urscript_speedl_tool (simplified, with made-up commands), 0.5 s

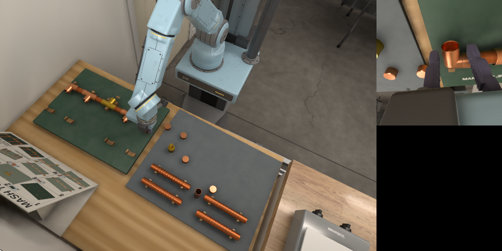R -97 831 425, 0 100 -1, -90 1 43, 37. Base. Camera 883, 6 88 47, 100 -7 0

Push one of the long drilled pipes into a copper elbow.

speedl(in_tool([0.078, -0.066, -0.095, 0.13, 0.31, -1.17]), a=5)
rq_move(114)
set_base([0.000, 0.000, 0.000])
